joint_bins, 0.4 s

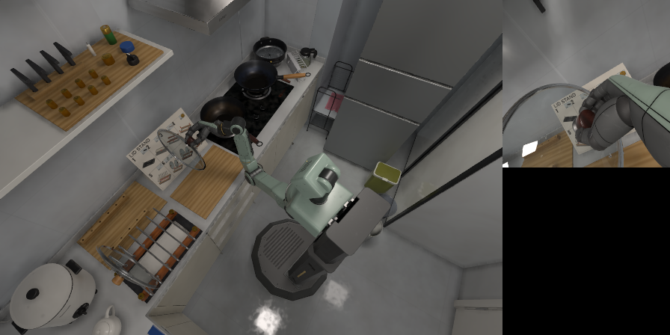R joints 8 50 115 45 -101 68, 694 131 1133, 14 91 -39, 98 -19 -9, 26, tips 18 32 148, 30 77 150, 7 78 150, -14 52 68. Torso joints 416. Base. Camera -63 384 2106, 38 -32 -87, -69 -72 -3

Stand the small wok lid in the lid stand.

103 97 159 133 159 158 26 128 128 128 128 128 128 128 128 128 128 128 128 128 128 128 128
